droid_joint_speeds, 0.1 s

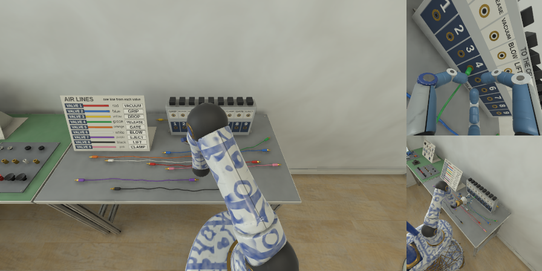R joints -31 49 -5 125 27 -69 60, 615 164 951, 97 2 -23, 14 -86 50, 27, tips 0 -22 133, 19 11 133, -19 11 133. Torso joints 571. Base. Head 0 48. Camera 19 151 1594, 67 0 -74, 0 -100 0

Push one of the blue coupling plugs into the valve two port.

[-0.06, -0.50, -0.14, 0.19, -0.52, 0.87, -0.66, 0.81, 0.000, 0.000, 0.000, 0.000, 0.000, 0.000, 0.000, 0.000, 0.000, 0.000, 0.000, 0.000, 0.00, 0.00, 0.00]
